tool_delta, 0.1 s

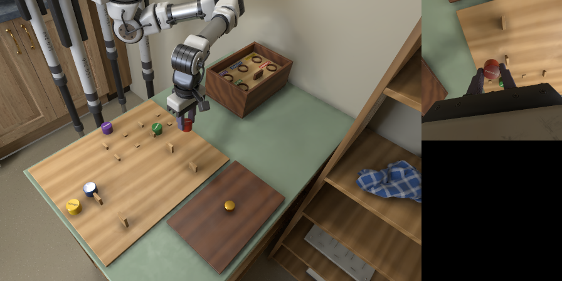R -30 638 620, 0 100 0, -66 0 -75, 35. Base. Camera 770, 5 76 65, 100 -7 0

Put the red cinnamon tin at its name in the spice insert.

R499431491500499490498 B500500500
